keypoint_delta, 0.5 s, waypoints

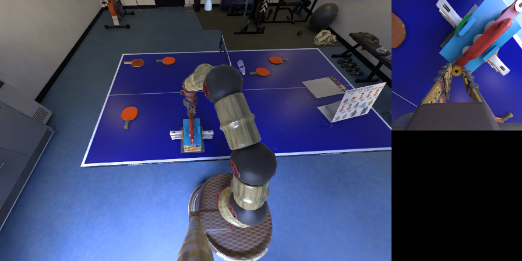R -34 804 599, 0 100 0, -65 0 -76, 25. Base. Head -3 60. Camera 1038, 0 87 49, 100 0 0

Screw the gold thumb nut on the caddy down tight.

R501500500509500511490499487 B500500500
